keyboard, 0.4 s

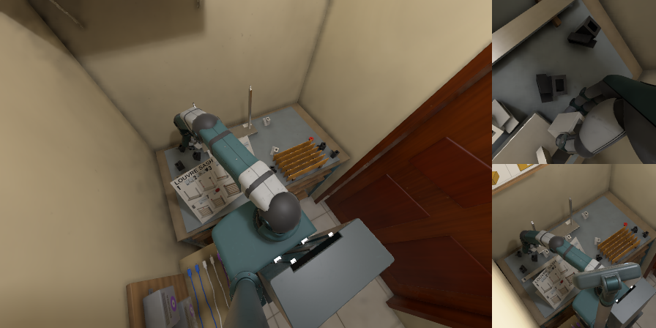R -310 832 638, 45 81 38, -77 57 -30, 29, tips 15 25 124, 24 69 125, 6 69 125. Base. Camera 1695, 0 86 51, 100 0 0

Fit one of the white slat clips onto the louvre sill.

> d98 r43 s25 k3 e17 x15 middle 0 -1 0
